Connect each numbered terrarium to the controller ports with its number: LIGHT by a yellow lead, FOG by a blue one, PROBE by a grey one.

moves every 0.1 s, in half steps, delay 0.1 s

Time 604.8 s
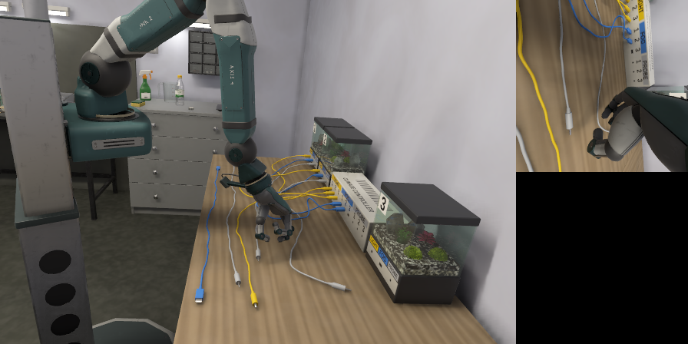C521 R518613423502585448586525544013t517527607i517566607m506544574e476473440

R463516519510522469500
R478510510508514480500
R491506504
R498502500501502496500
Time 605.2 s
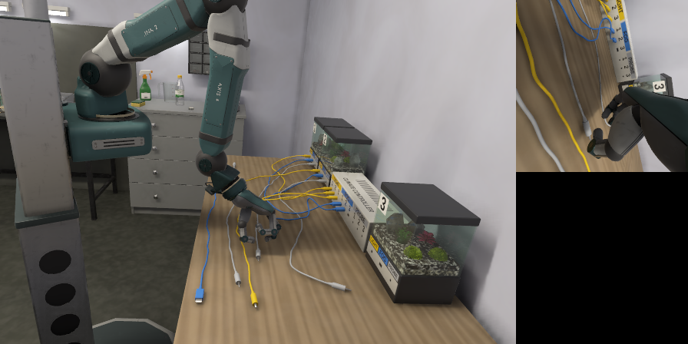C521 R510617428514588454596500529013t517527607i517566607m506544574e481480439

R500500500
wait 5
R500500498
hold
hold
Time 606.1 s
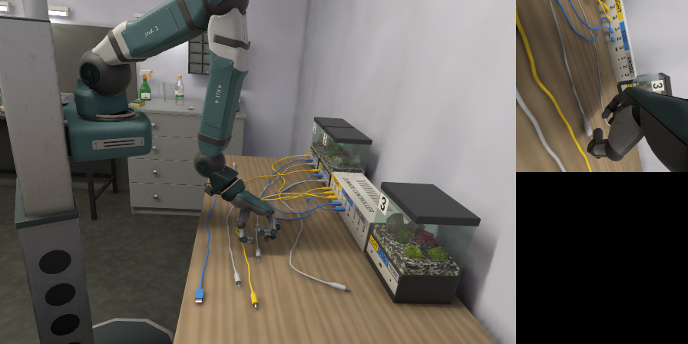C521 R510617428515588454596499529013t517527607i517566607m506544574e482481439

hold
R500512498500500500500
R501524496
R501530494
R499528496500502500500
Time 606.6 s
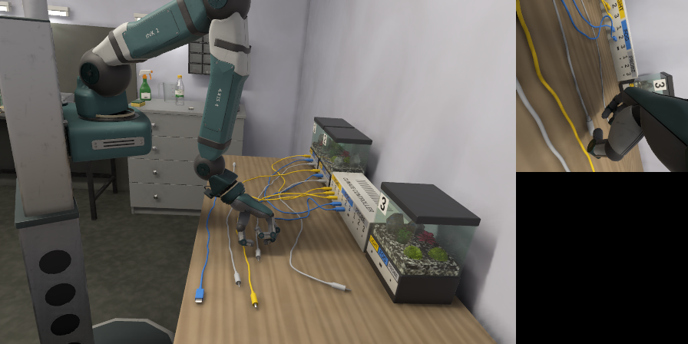C521 R510619427514588454596499528013t517527607i517566607m506544574e483483438

R500524498
R500518500500500500500
R500512500
R500506500
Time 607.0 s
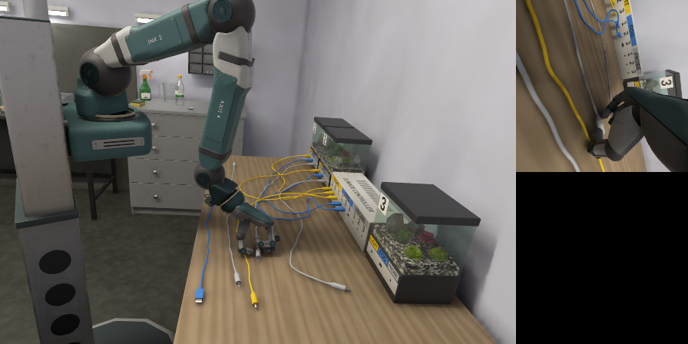C521 R510624427514588454596499528013t517527607i517566607m506544574e486489437

hold
hold
Rt501504500i501496501
hold
Ri500495500
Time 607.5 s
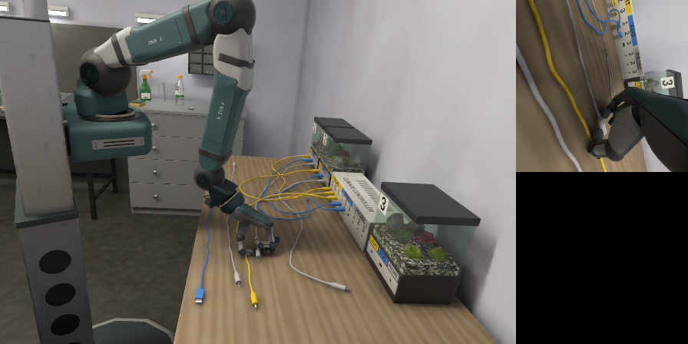C521 R510625427514588454596499528013t517527606i517566607m506544574e486489437

Rt500503500i500495500
Ri500495500
Rt500498500
Ri500496500
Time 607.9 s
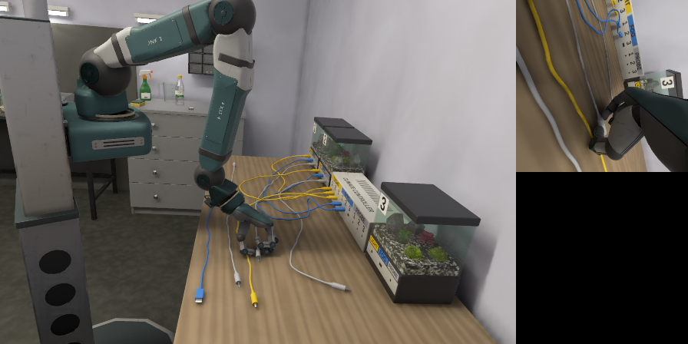C521 R510625427514588454596499528006t517532606i518561607m506544574e486489437

Ri500496500
Ri500496501
Ri500496501
Ri500496501
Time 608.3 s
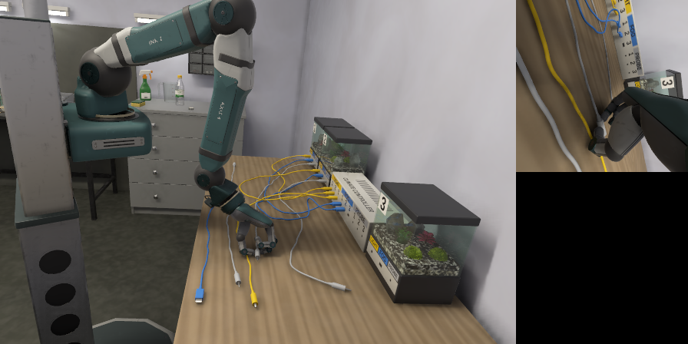C521 R510625427514588454596499528006t517529606i519557607m506544574e486489437

Rt500499500i500496500
Ri500496500
Rt501504499i501497499
Rt501514494i502489493m500500498
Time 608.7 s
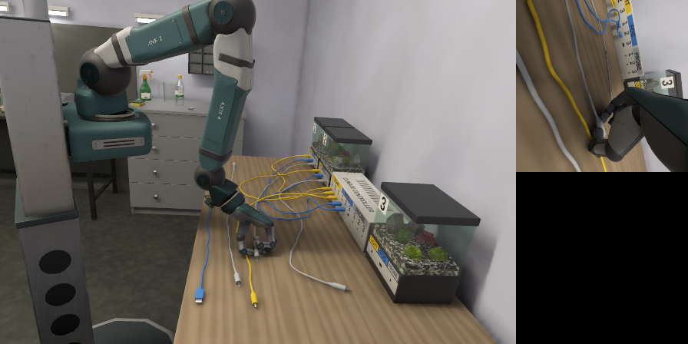C521 R510625427514588454596499528006t517528606i519554607m506544574e486489437

Rt503523489i504482487m500500497
Rt503525486i504479484
Rt503524485i504478483m500500497
Rm500500497
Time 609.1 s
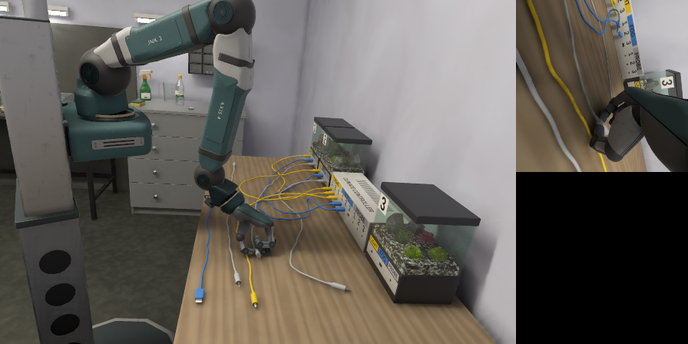C521 R510625427514588454596499528000t518533606i519554607m506544571e486489437

Rm500500497
Rm500500497
hold
Ri505477482m500500497
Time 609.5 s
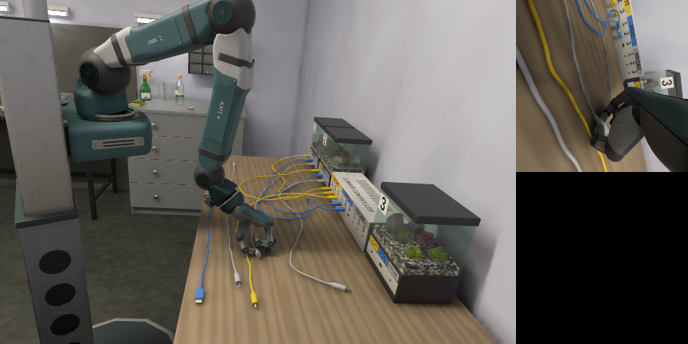C521 R510625427514588454596499528000t518535606i519554608m507544568e486489437

R502500498
R502490500m500500497
R501480504496496503500
R498470513494488509500t502518488i504479484m500501498
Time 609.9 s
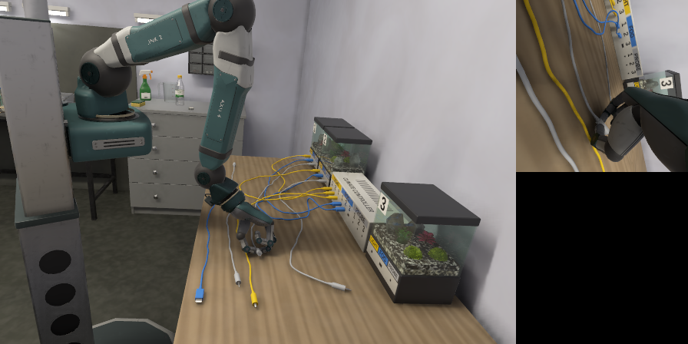C521 R510624427514588454596499528000t518535606i519554608m507544565e485488437

R499470525489476516500t502514491i504482488m500501497
R500474541484464523500t501510494i503486491
R498482551481454528500t501508495i502487492m500501498
R496486556479448530500m500501500
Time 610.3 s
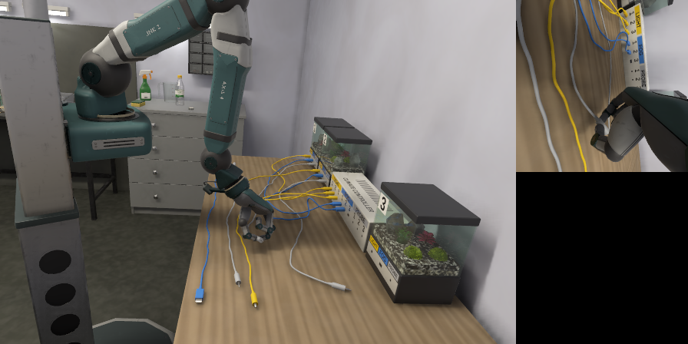C521 R510617433513585448587515547000t518534606i519555609m507545561e482479442

R498490555479446528500t501512493i503485490m500500501
R498492555481446528500t502514491i503483488
R498496555483446528500
R500496555483446528500t501510494i502486491
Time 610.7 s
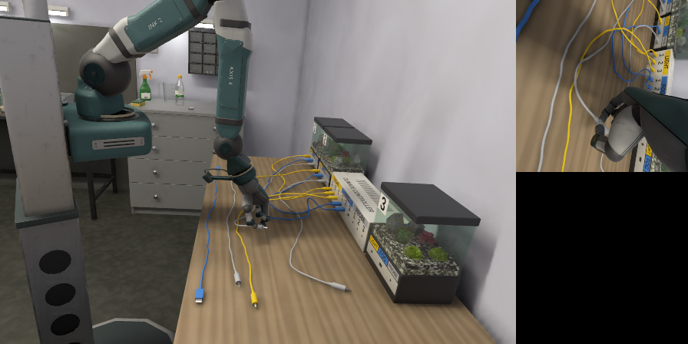C521 R509615444518579441557540572000t517534606i519554609m507545562e479473452

R512496542483446528500
R531496525483448530500t501510494
R554496504484448532500t502513492i503484488
R572498484486448533500t502515491i503482487
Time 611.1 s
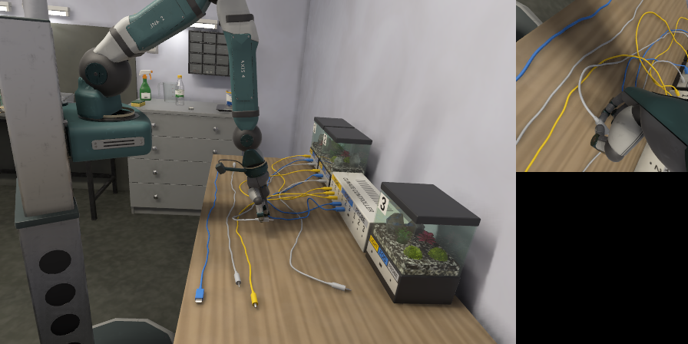C521 R514614451525576440515558580000t517534606i520554609m507545562e478471459

R583504474488448535500t503517489i504480485
R584512472493448536500t503520487i505478483
R584518484497448535500t503522485i505477480
R587518506500446531500
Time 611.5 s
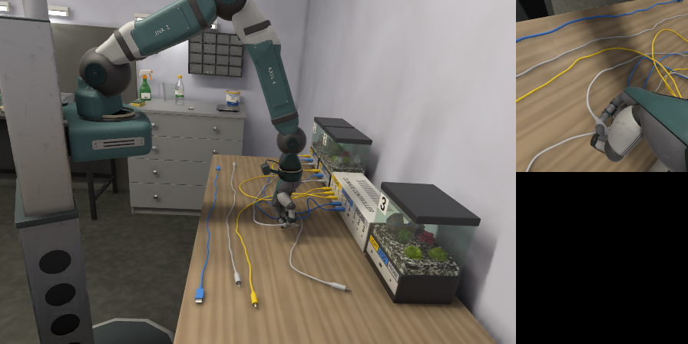C521 R532616447528579445469561573000t518534606i519554608m507545562e483479457

R586516533503446526500
R583516551504450522500
R567516552503462516500
R546514538502476510500
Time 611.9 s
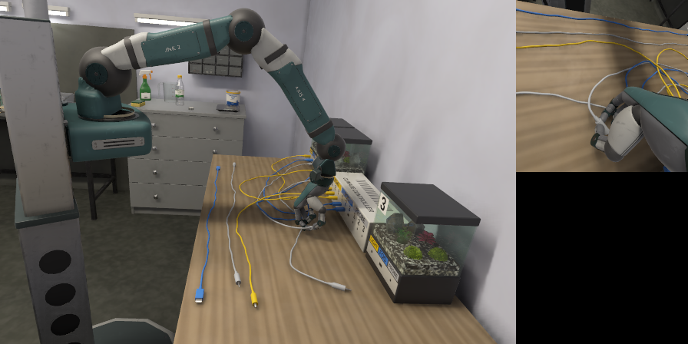C521 R549620455531585458434551555000t518535606i519554608m507545562e492496460

R526510521501488504500
R512504510t503520487i505478482
R503500504500498500500t502516489i504481485m500501499
R500500500t501512493i503484489m500501498
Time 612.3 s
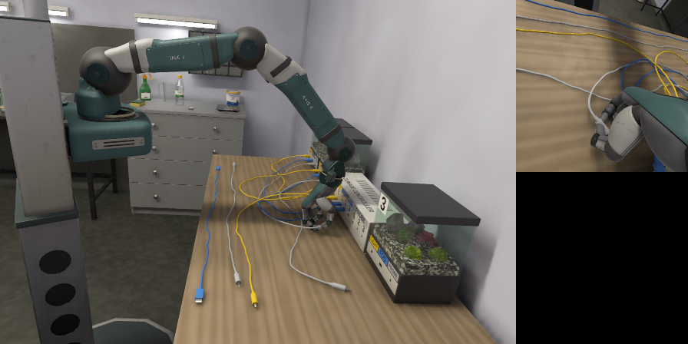C521 R554622459531587461428548550000t518535606i519554609m507545562e494505464

Rt501508495i503487492m500501499
R500500500
Ri503487491m500499501
hold
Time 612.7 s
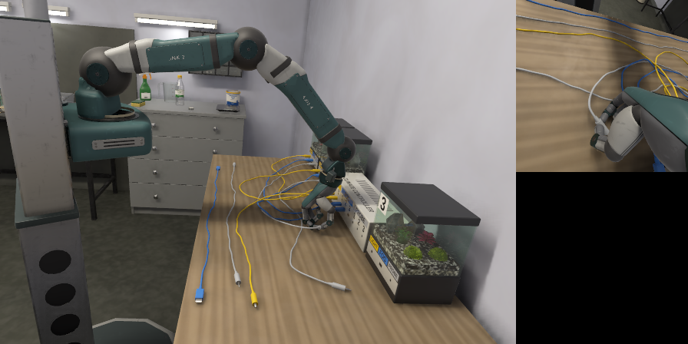C521 R554622459531587461427548549001t518534607i519554609m507546561e494505464

hold
R500500502
hold
hold
hold
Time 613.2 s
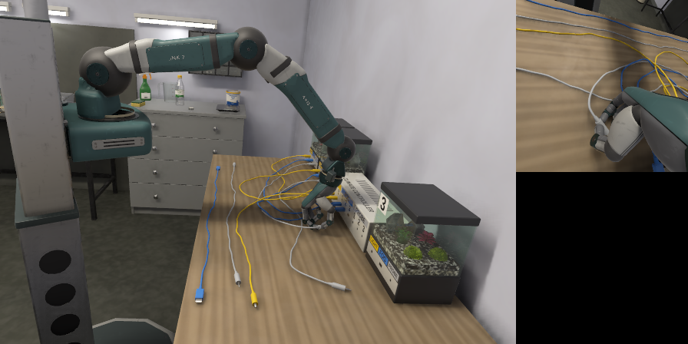C521 R554622459531587461427548549001t518534607i519554609m507545562e494505464

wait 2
Rt500505497i501493496
R500498500500500502500t499500500i500499500
Rt500498500i500502500
Rt500495500i499504499
R502492500t500490500i499512498m500499503
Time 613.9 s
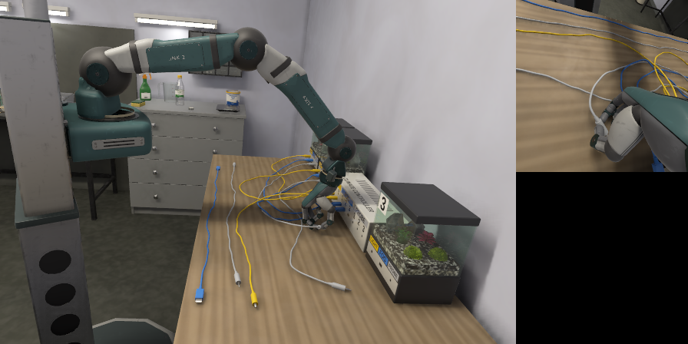C521 R554622459530587461427547549003t518533607i518556609m507545562e494505464

R502482500t500490501i499512498m500498507
R500470500500506498500t499497500i499508500m500499509
R498464502497514494500t500503499i500501500m500500508
R496472503496528489500m500500506
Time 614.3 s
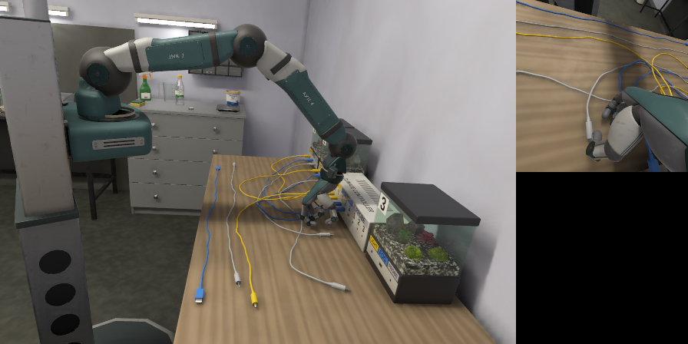C521 R555618459530587461428548550017t518523607i517568607m507543568e494503464

R498484502495542485500
R498494502496552480500t500501500
R496500503498558478500
R498502502500560478500
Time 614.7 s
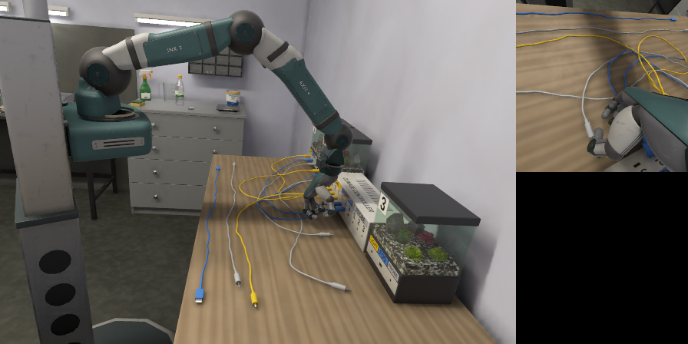C521 R554614460527582450450557566012t518528606i518566608m507543573e491496464

R498502502502560477500
R498500502504560477500
R498500500506560478500
R498500500510560478500m500500501
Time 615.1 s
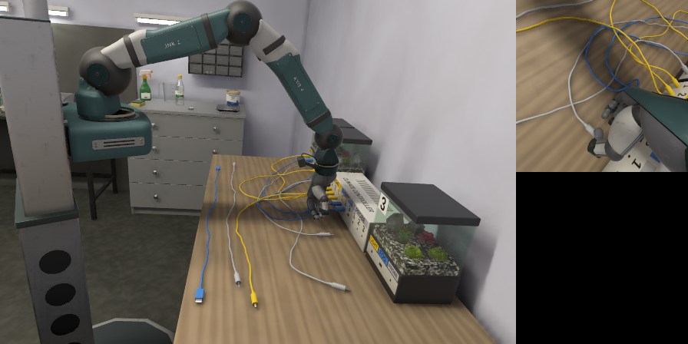C521 R553614460515579441494560579012t517528606i518566608m507543574e489491464

R498502500512560477500
R498502500514560479500
R498502500516560479500
R498500498518558478500
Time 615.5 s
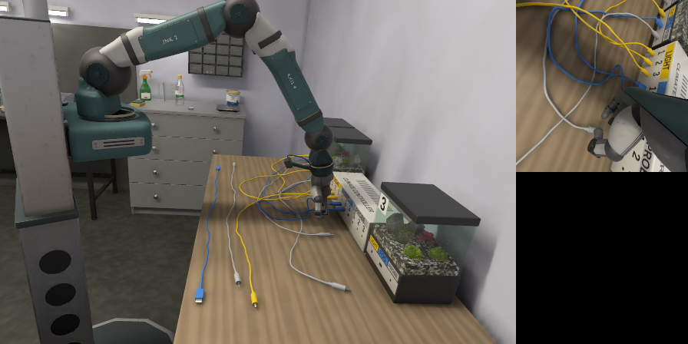C521 R552615460502583444539551577012t517528607i518566608m507543574e488487463

R497498496521558480500
R497500496523558479500
R498500498524556479500
R495500497526554479500
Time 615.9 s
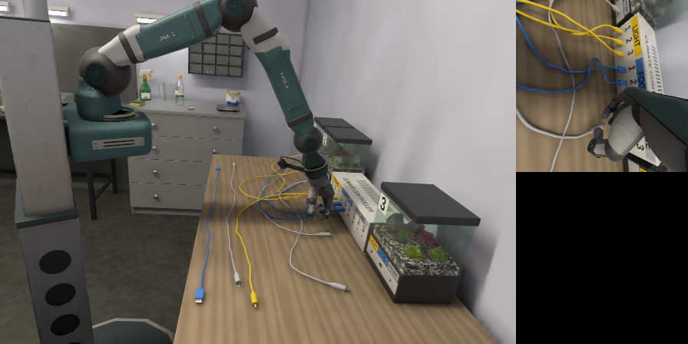C521 R551615460494591458575532558012t517528606i518566608m507543574e486484461

R495500495528554478500
R495500495530554478500
R493500495532552478500
R493502495533550479500
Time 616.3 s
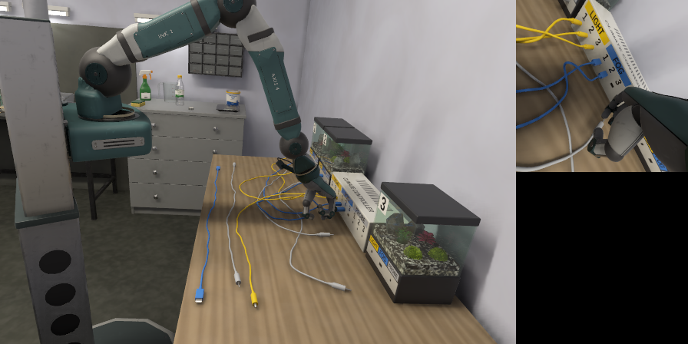C521 R551615460496598480596509527012t517528606i518566608m507543574e485482459

R493502493535548479500
R493502493536548477500
R493502493538548476500
R491504494541546478500
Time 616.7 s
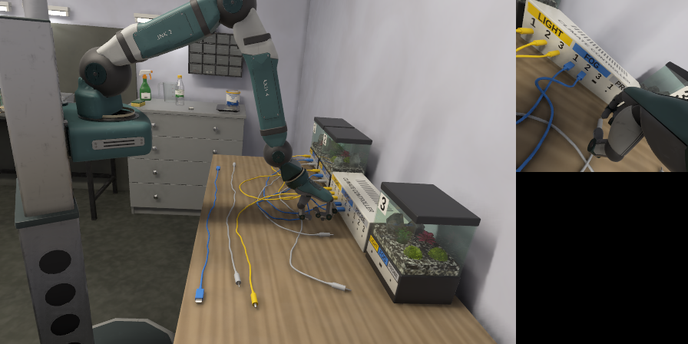C521 R550615460507600502600493495012t517528606i518566608m507543574e486483456

R491506496543544478500
R491506496544540475500
R491506494544538475500
R491506494544536475500
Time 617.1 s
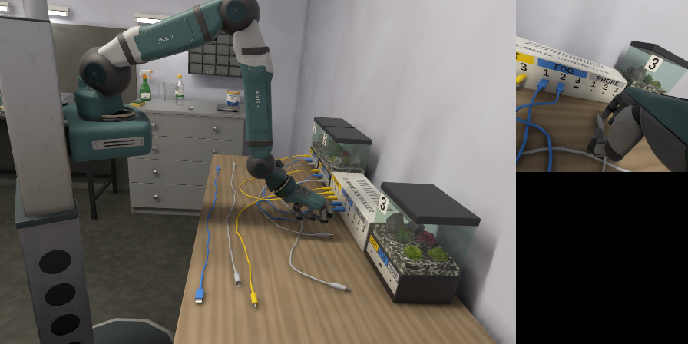C521 R549616459531590529588484455012t517528606i518566608m507543574e488488455

R491506496543532478500
R493506497533522483500
R496504499520514490500
R498502498511506494500
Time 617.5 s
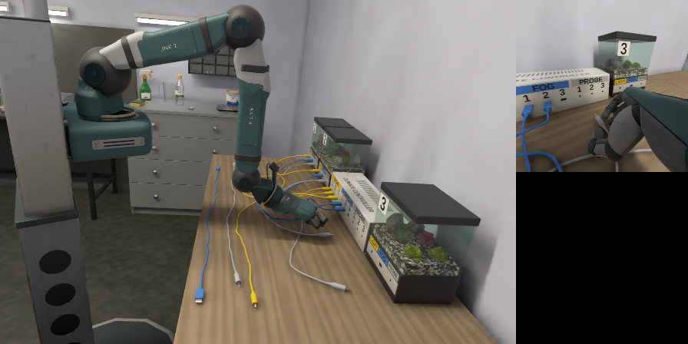C521 R548616459552573544573489432012t517528606i518566608m507543574e491495453

hold
R500498500502500500500
hold
R500500500500500500500
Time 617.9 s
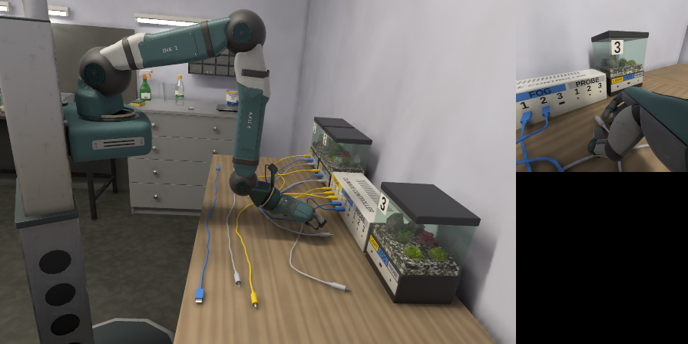C521 R548616459556569546570490430012t517528606i518566608m507543574e492497453

hold
R504502499t500497500i500503500
R519506494
R536514487500502500500
R540520484
